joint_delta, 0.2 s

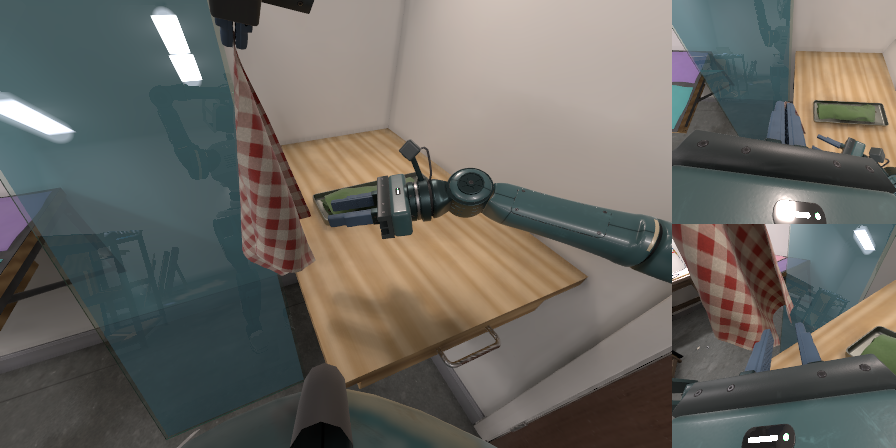R joints 71 50 -80 107 135 -29 -62, 467 -18 959, 14 95 -27, 99 -15 0, 32. L joints 152 18 -105 105 96 -95 85, 432 85 1220, 73 33 -60, 25 -94 -21, 2. Torso joints 316. Base. Head -2 42. Camera 113 -3 1250, 74 -3 -67, -4 -100 0

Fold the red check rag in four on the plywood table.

R525460470486462525544500 L500500500500500500500501 B500500500
